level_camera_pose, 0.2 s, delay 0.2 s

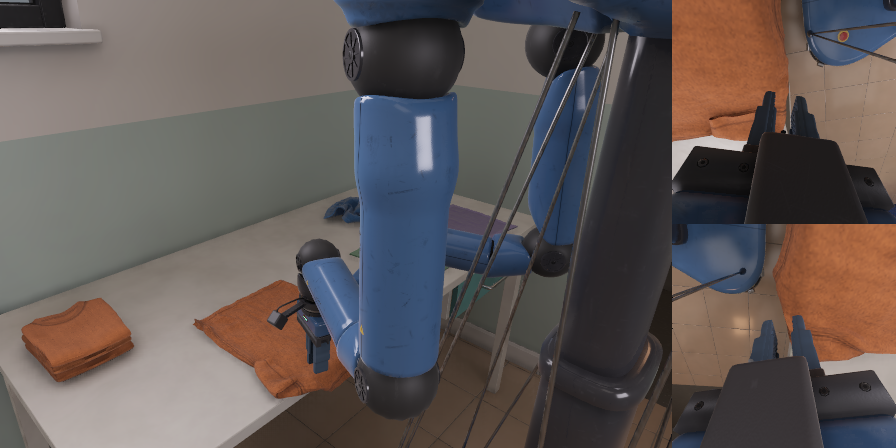R 92 628 889, 0 100 0, -90 0 43, 20. L -23 628 769, 0 100 1, 44 1 -90, 20. Base. Camera 1484, 1 40 92, 100 -2 0
R523657472500600500410500543020 L494657442500600501544501410020 B500500500

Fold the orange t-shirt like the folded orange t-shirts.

R524647474500600500423500564029 L492647445501600502566501425024
